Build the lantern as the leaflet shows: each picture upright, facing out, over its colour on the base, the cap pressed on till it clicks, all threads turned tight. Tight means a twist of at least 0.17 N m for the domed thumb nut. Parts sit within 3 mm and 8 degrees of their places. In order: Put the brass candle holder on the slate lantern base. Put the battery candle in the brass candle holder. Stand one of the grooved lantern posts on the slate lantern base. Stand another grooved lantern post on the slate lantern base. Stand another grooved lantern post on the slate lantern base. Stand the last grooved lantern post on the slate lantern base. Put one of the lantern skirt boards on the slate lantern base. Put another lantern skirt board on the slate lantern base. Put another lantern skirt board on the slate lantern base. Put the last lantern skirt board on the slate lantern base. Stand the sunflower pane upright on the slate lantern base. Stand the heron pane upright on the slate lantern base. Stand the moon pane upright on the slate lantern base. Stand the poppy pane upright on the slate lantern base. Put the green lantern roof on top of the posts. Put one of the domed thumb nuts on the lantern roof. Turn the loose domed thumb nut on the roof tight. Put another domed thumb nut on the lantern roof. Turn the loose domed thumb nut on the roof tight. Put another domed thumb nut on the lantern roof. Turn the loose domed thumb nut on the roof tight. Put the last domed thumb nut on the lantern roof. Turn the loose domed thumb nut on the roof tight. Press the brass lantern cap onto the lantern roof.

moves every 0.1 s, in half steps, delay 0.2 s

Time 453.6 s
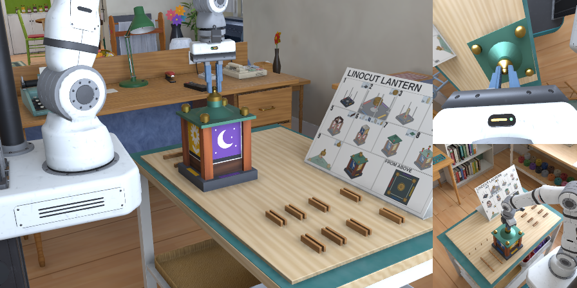C519 R496577568500600500403500478014e441460520

hold
hold
R500500500500500500500
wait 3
R500500500500500500513
hold
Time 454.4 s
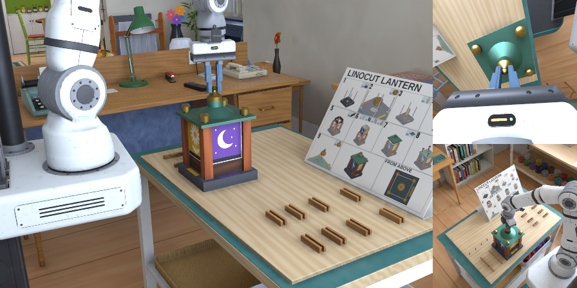C519 R496577568500600499403500478014e441460520

hold
hold
hold
hold
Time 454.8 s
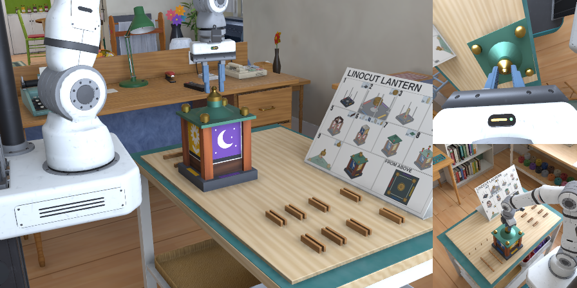C519 R496577568500600499403500478027e441460520

R500474500
R495448497500498500540
R471430479500486500540
R444434455500472500540
R415456432500456500500
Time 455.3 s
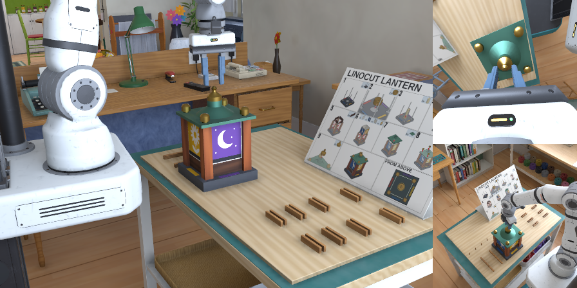C519 R495570568500600499403500476034e439459518

R396484417498446501500
R393498413499444502500
R402502421499450502500
R423502438499462502500
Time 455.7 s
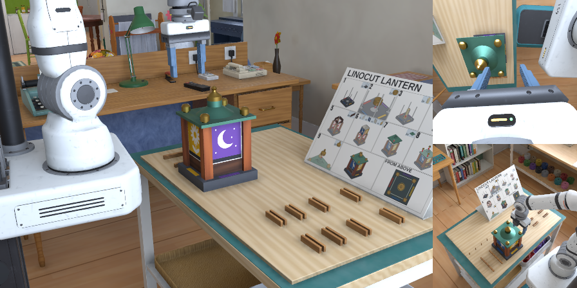C519 R475562551501600499418500442069e415458497

R447502459498472501500
R476500480
R492500494
R500500500501500502500
